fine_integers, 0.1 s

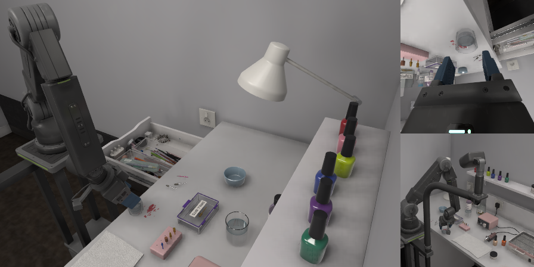R 272 2 74, 19 46 -86, -92 38 0, 57. Camera 808 -392 670, -48 69 -54, 84 54 -5
27176,165,7425,-14872,22224,3988,5745

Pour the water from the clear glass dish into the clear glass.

27224,210,7311,-14897,22218,4004,5745
